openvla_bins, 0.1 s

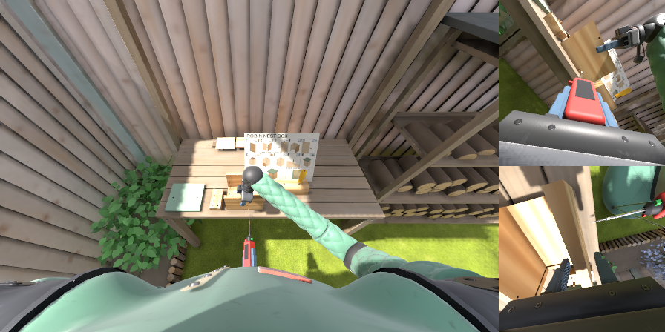R -33 168 845, -23 60 77, 1 79 -62, 45. L 0 404 779, -1 -78 62, 70 -45 -55, 42. Base. Head 0 52. Camera 1644, 0 -61 -79

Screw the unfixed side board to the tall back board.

129 126 125 128 128 128 104 128 128 128 128 128 128 74 128 128 128 128 128
